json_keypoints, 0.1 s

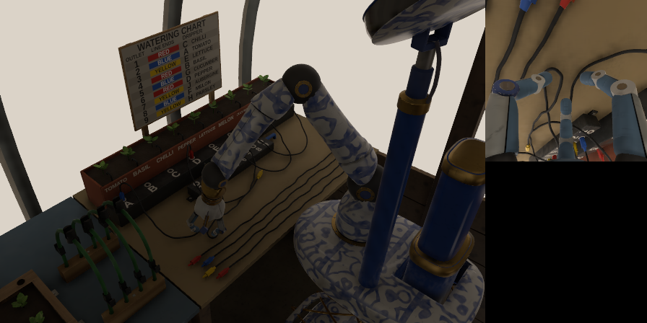R 420 281 42, 25 -2 -97, 97 9 25, 45, tips 0 -30 146, 26 15 147, -26 15 147. Base. Camera -322 887 1037, 55 -57 -62, -73 -68 -1
{"arm": {"points": [389.9, 282.9, 158.0, 388.6, 278.0, 33.8, 450.9, 283.6, 49.8], "thumb": [0.0, -30.4, 146.3], "index": [26.5, 15.2, 146.5], "middle": [-26.0, 14.9, 146.6]}, "base": [0.0, 0.0, 0.000]}

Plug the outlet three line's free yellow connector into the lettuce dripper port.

{"arm": {"points": [389.1, 285.2, 172.5, 388.9, 275.4, 48.5, 450.9, 286.0, 64.6], "thumb": [0.0, -30.2, 146.3], "index": [26.5, 15.4, 146.5], "middle": [-26.6, 15.0, 146.2]}, "base": [-0.1, 0.0, 0.000]}
